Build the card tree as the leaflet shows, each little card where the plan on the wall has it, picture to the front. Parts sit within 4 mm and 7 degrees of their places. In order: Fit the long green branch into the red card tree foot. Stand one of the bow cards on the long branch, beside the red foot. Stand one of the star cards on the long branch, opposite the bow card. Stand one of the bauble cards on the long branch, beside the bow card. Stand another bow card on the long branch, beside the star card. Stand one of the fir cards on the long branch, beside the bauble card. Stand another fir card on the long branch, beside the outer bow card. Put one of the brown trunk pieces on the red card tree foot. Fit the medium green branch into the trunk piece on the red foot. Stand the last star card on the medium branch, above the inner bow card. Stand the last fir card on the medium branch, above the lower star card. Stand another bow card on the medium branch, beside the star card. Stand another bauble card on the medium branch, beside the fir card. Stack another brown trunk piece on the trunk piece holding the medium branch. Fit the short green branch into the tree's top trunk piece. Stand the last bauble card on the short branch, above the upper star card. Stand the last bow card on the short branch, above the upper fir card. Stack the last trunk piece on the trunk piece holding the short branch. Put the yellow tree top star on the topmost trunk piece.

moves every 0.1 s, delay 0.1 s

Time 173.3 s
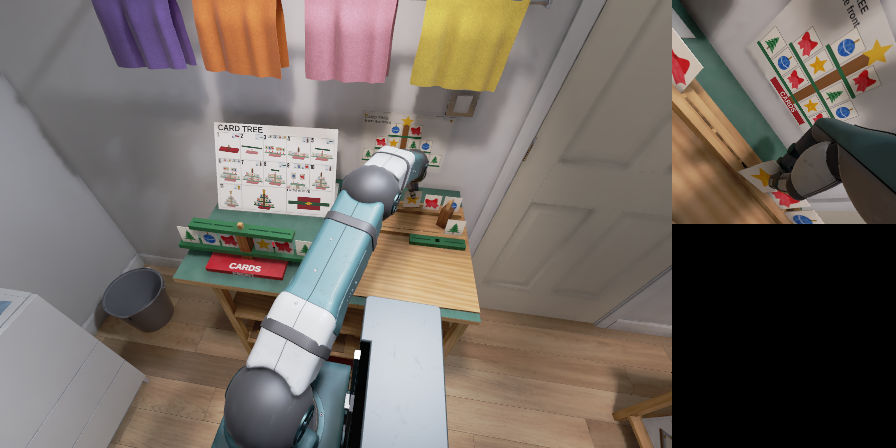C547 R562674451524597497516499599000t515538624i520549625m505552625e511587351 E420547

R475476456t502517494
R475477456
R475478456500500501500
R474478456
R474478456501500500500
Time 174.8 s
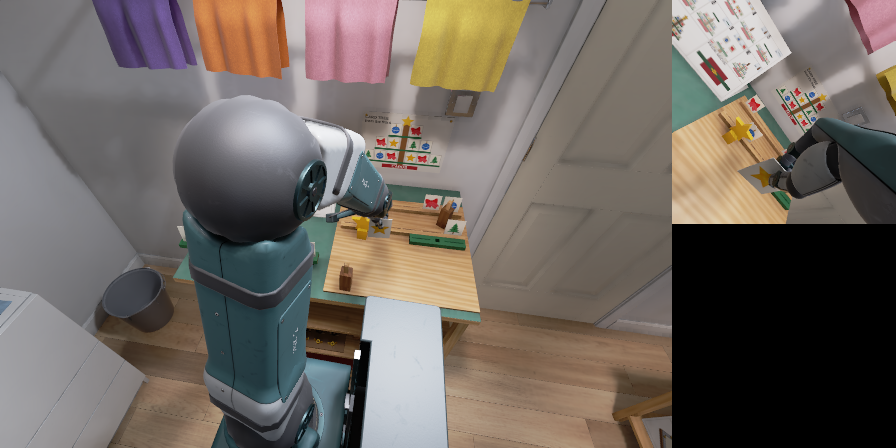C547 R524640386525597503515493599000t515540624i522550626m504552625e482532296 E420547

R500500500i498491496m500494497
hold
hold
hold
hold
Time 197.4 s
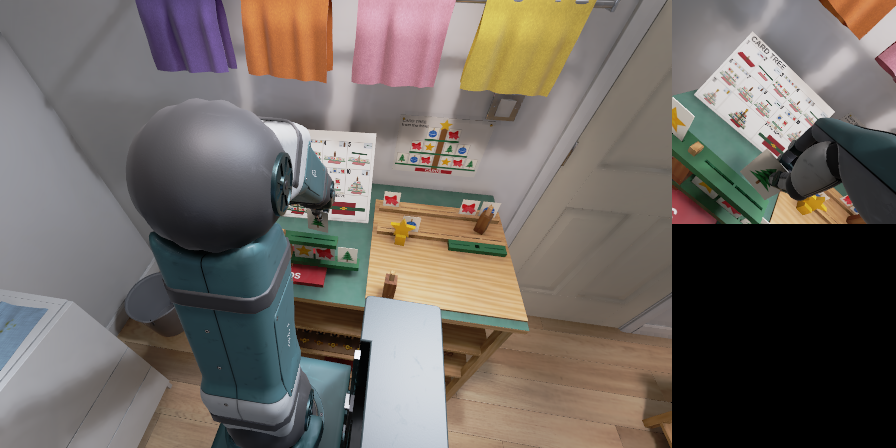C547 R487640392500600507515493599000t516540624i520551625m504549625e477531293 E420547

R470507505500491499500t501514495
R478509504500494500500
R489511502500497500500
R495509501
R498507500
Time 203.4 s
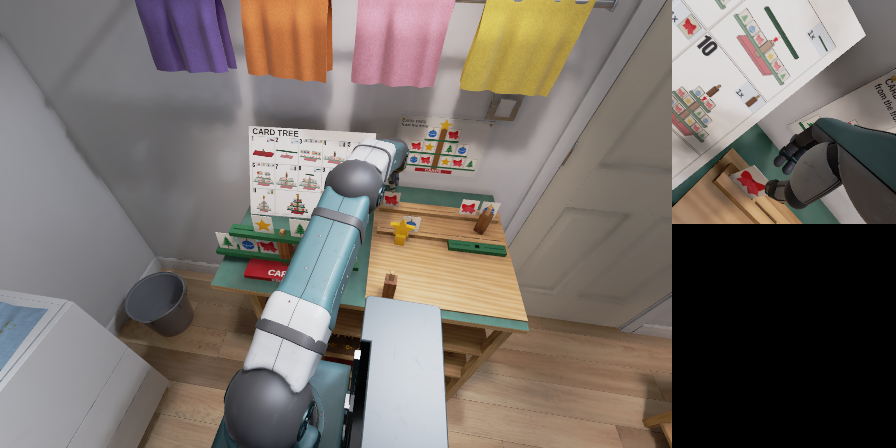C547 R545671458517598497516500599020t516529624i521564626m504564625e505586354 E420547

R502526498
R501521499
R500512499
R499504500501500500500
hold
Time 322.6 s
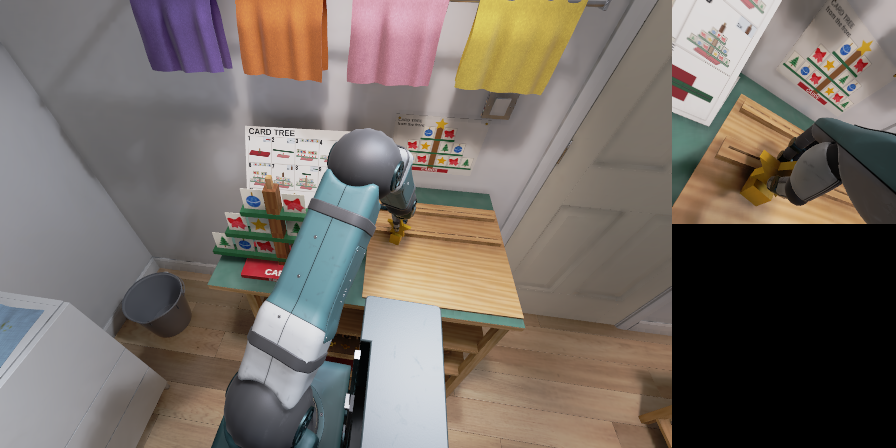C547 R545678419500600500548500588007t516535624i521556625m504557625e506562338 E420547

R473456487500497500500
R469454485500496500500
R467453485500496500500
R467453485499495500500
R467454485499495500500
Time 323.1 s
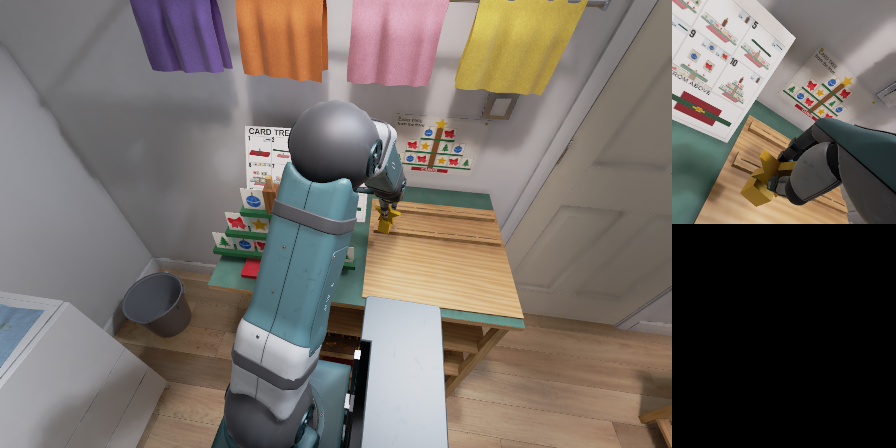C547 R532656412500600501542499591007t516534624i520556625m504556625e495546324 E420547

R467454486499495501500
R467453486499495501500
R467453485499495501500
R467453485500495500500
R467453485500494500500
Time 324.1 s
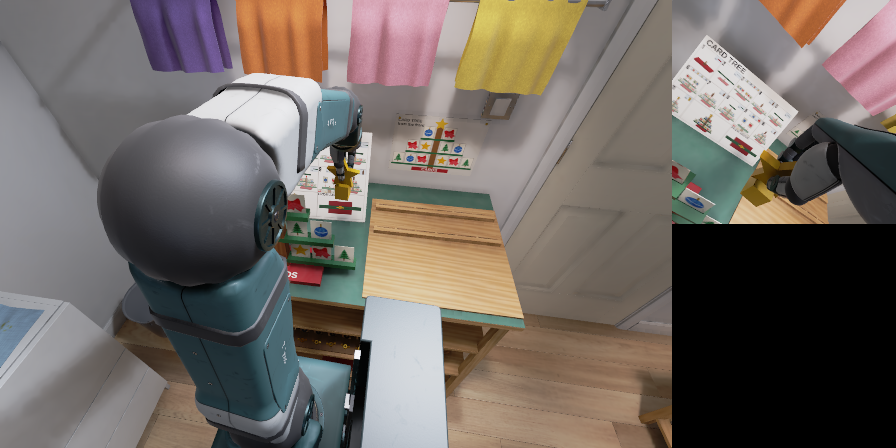C547 R501610397500600501525499597007t516534624i520556625m504556625e476530285 E420547

R472462488499494501500
R479471492499496501500t501519493
R488484496
hold
hold
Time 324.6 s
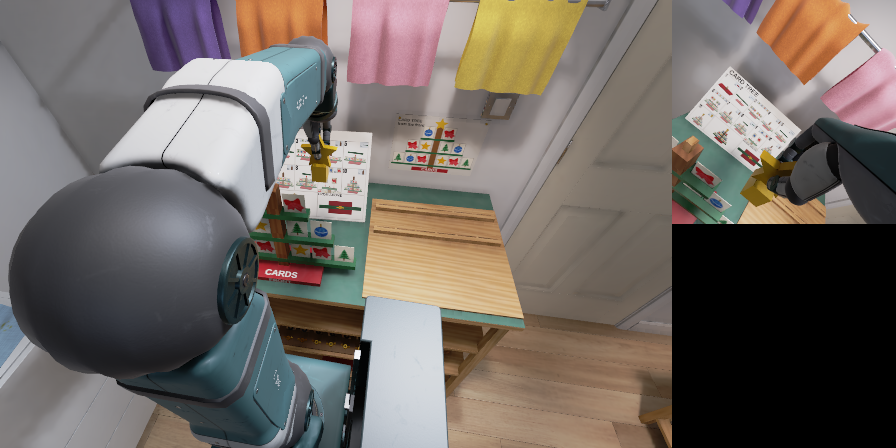C547 R488591391500600501515499599007t515534624i520556625m504556625e474530274 E420547

R498500501
B501500500
B509500500
R500500500 B524500500
B540500500
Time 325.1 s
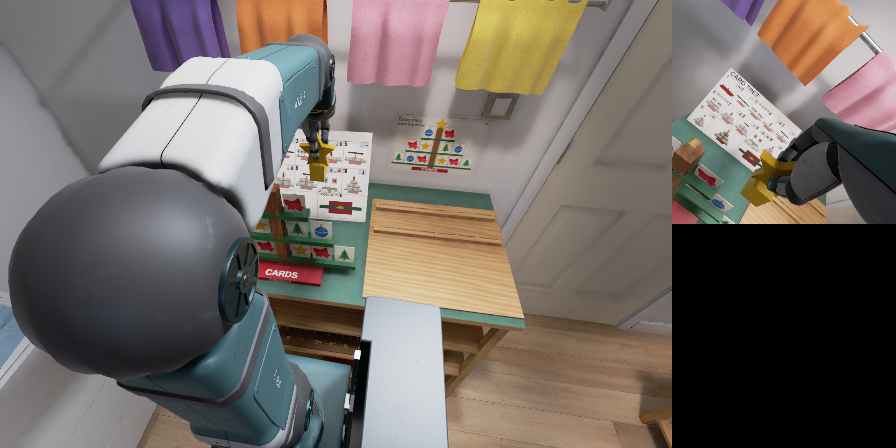C547 R487591391499600500515500599007t515535624i520556625m504556625e473530275 E420547

B549500500
B549500500
B542500500
B528500500
hold
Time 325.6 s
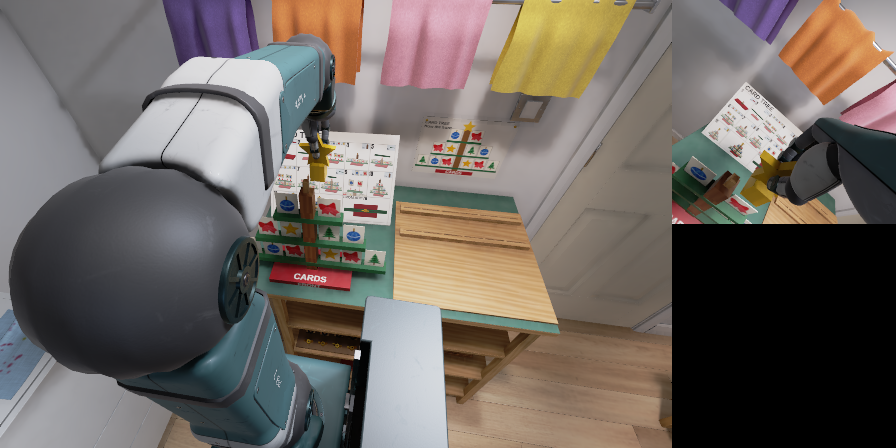C547 R487591391500600500515500599007t515535624i520556625m504556625e475530274 E420547

Rt500518494
hold
hold
hold
hold
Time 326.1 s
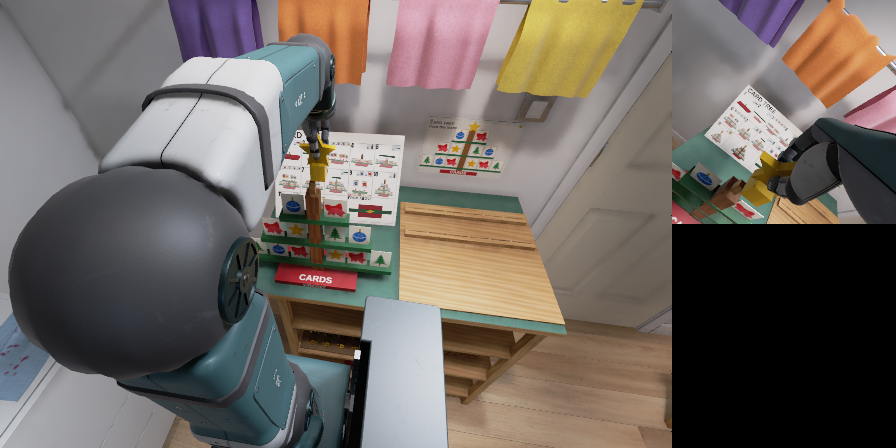C547 R487591391499600500515500599007t515534624i520556625m504556625e474530275 E420547

hold
hold
hold
hold
R494498501501500501500
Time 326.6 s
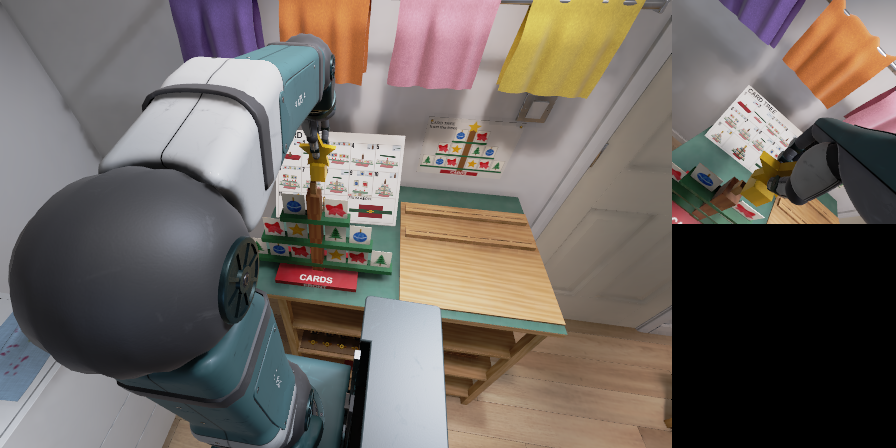C547 R487591391500600500515500599007t515534624i520556625m504556625e474530275 E420547

R489497502503500501500
R490501502
R495506501501500501500
R498508501
R500506501
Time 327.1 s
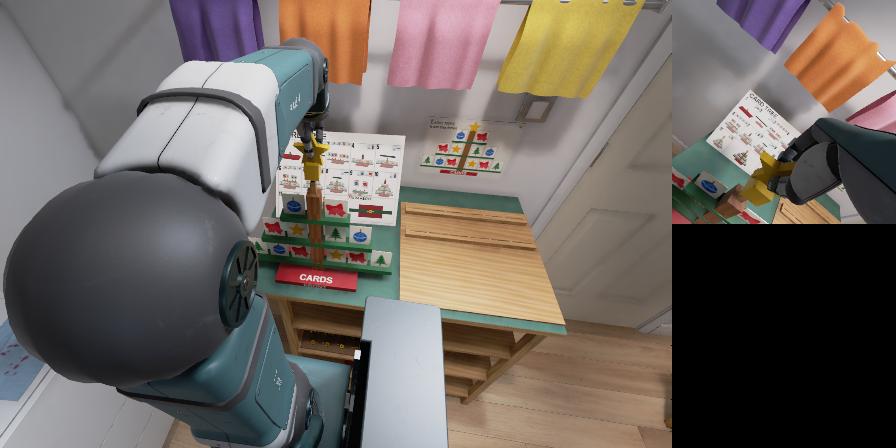C547 R484591392498600503515497599007t515534624i520556625m504556625e474531274 E420547

R500503500
hold
hold
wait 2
R500502499
R500504499
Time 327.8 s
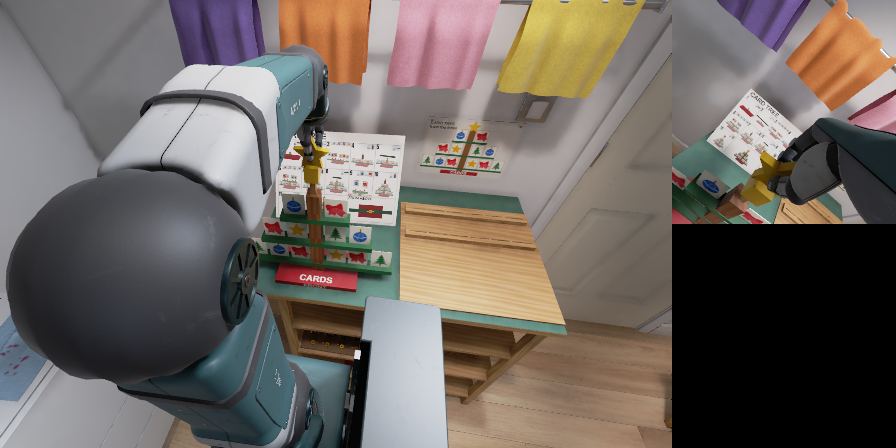C547 R484593392498600503515497599007t515534624i520556625m504556625e474531274 E420547

R500505499
R500505500
R500505500
R500506500
R500506500
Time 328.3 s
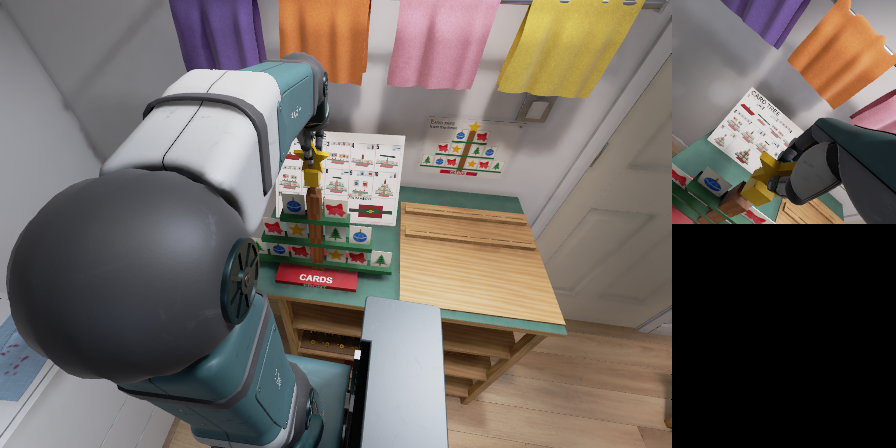C547 R484596392498600503515497599007t515534624i520556625m504556625e474530274 E420547

R500506500
R500505500
R501505500
R501505500
R500506499
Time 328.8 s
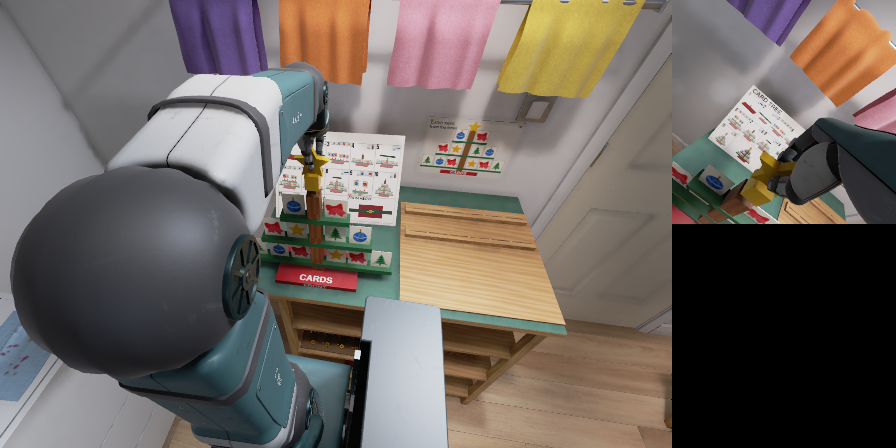C547 R484598392498600503515497599007t515534624i520556625m504556625e474530275 E420547

R500506499
R500505500
R500505500
R500506500
R500506500
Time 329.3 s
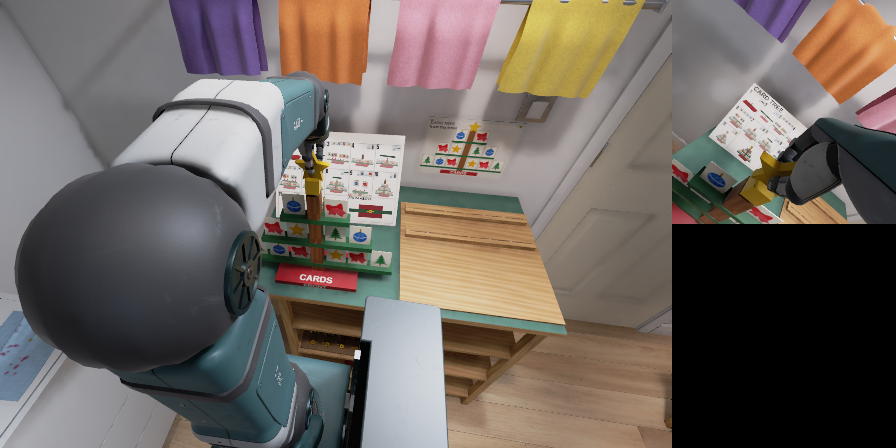C547 R484602392498600503515497599007t515534624i520556625m504557625e474530275 E420547

R500504500
hold
hold
hold
hold
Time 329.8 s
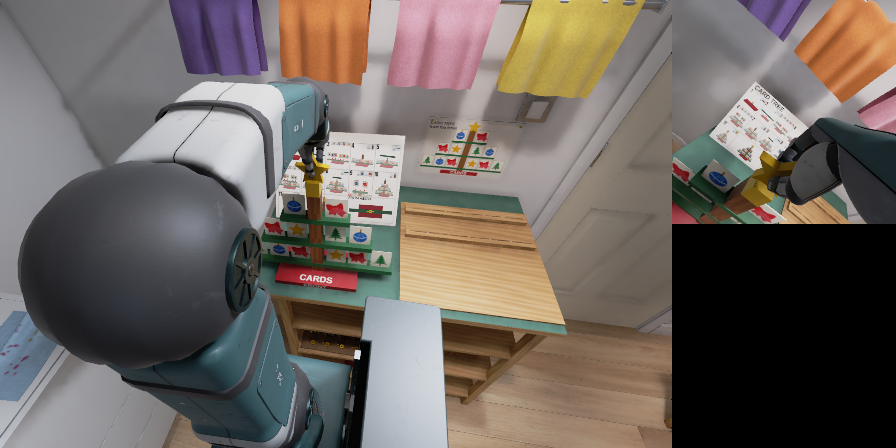C547 R484603392498600503515497599007t515534624i520556625m504556625e474530276 E420547

Rt500510497i500494497m500497498
Rt500501500i500499500m500499500
Rt500498500i500502500m500502500
Rt500496500i500504500m500504500
Rt500490500i500512500m500512500
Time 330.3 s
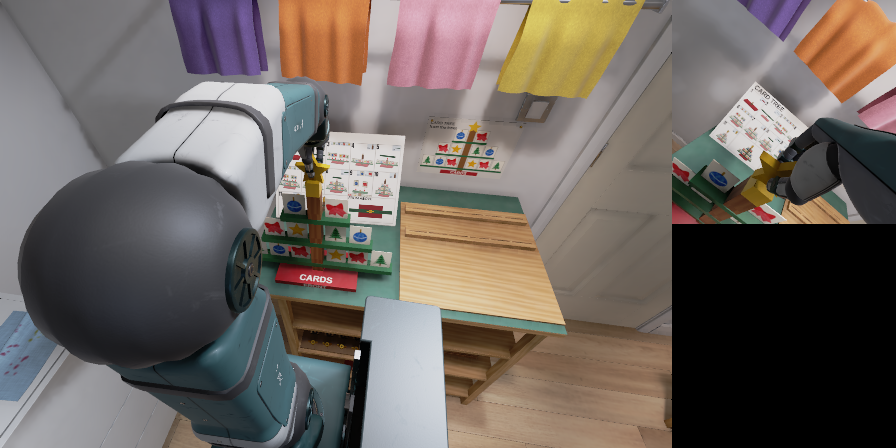C547 R484603392498600503515497599010t515533625i520557626m504557625e474530276 E420547

Rt500489500i500513500m500512500
R500500500t500494500i500509500m500508500
Rt500499500
Ri501500500
hold
R500494500
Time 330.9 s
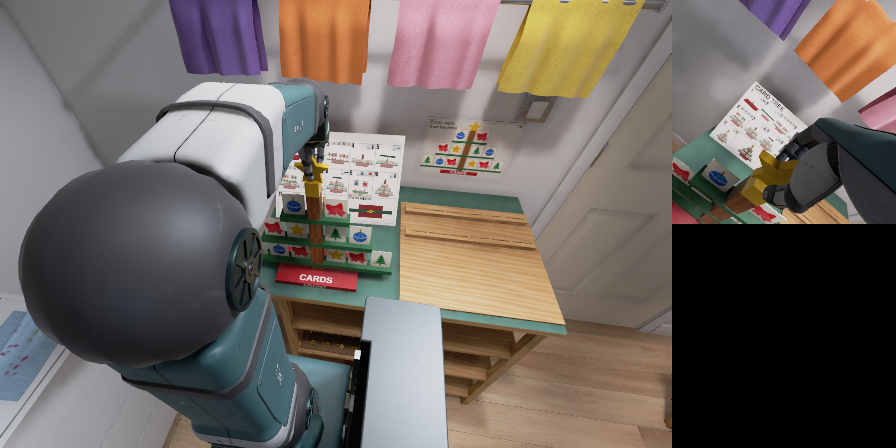C547 R484604392498600503515497599031t515524625i521570625m504570625e474530276 E420547

R500484500
R499471500
R497461499500499500500
R491457498500497500500
R482457497500495500500
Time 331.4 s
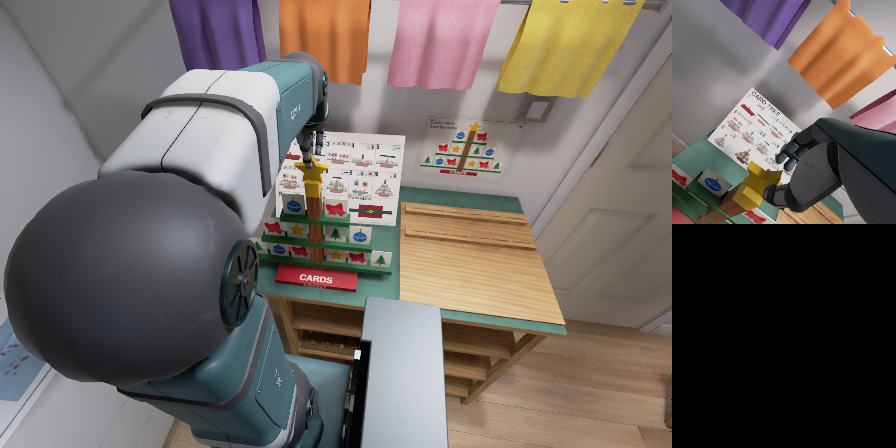C547 R484595392498600503515497599031t515524625i521569625m504570625e474531273 E420547

R476460497500494500500
R472464497500493500500
R473470497500493500500
R478477497500495500500
R485485498500497500500
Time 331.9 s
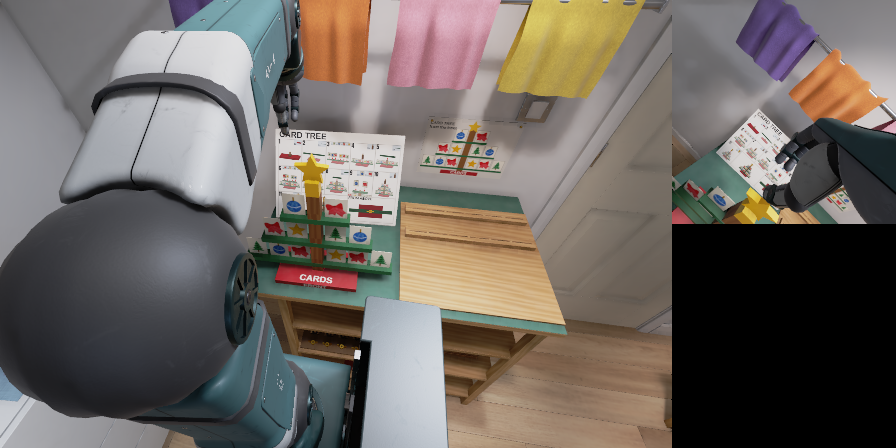C547 R473574390498600503505497600031t515524625i521569625m504570625e475531271 E420547

hold
R497499500
R498500500500500500500
R499500500
hold
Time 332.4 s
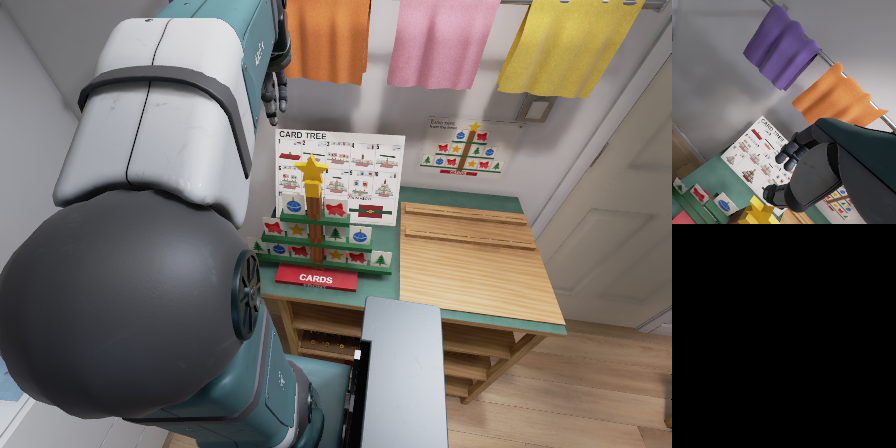C547 R468569389498600503501497600031t515524625i521569625m504570625e475531271 E420547

hold
hold
hold
hold
hold
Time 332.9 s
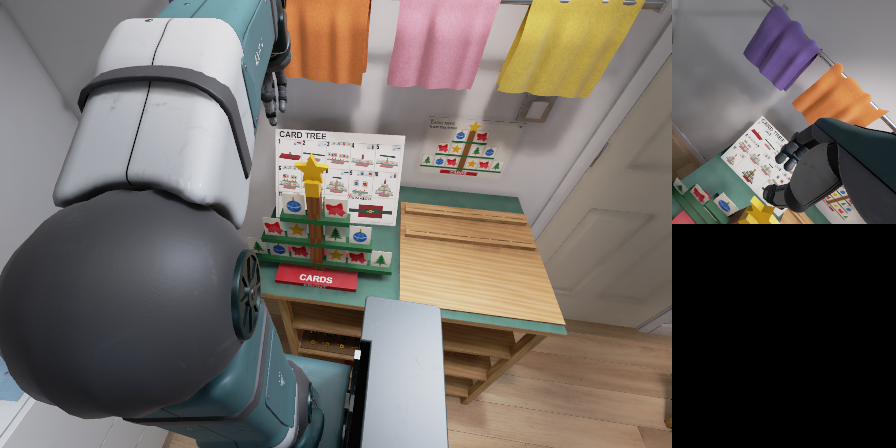C547 R468569389498600503501497600031t515524625i521569625m504570625e475531271 E420547

hold
hold
hold
hold
hold
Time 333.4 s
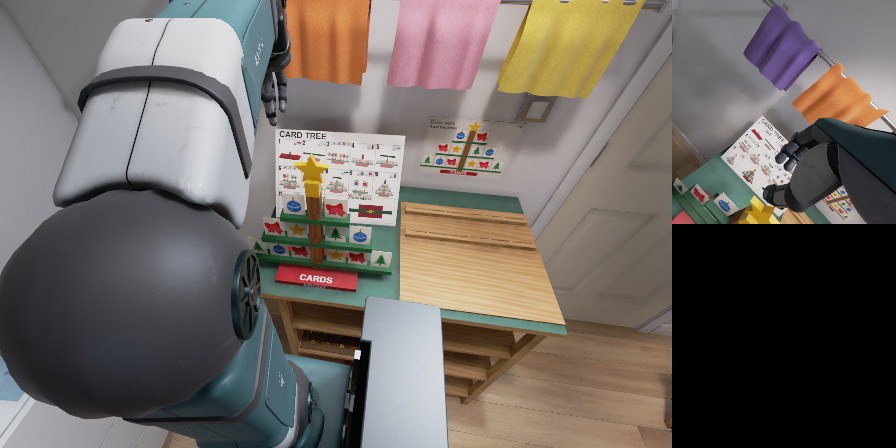C547 R468569389498600503501497600031t515524625i521569625m504570625e475531271 E420547

done
